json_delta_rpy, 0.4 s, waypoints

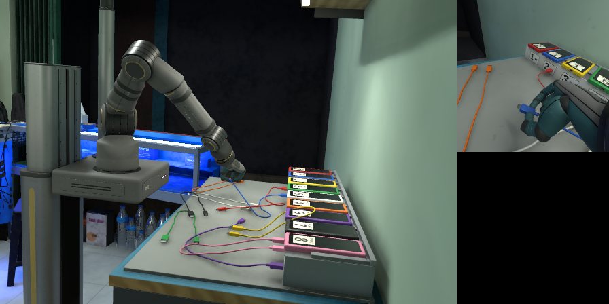R 406 132 910, -28 41 -87, 89 44 -8, 3, tips 15 26 90, 15 47 92, 6 37 55. Base. Camera 618 -1233 1250, -16 97 -17, 98 17 6

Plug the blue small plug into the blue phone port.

{"arm": {"position": {"x": 31.9, "y": 30.6, "z": 16.9}, "rotation": {"roll": 0.4, "pitch": -1.1, "yaw": -31.9}, "grip": 0.00, "thumb": {"thumb_x": 0.0, "thumb_y": 5.5, "thumb_z": -2.0}, "index": {"index_x": 1.5, "index_y": -7.5, "index_z": -4.1}, "middle": {"middle_x": 0.0, "middle_y": 0.6, "middle_z": -1.1}}}
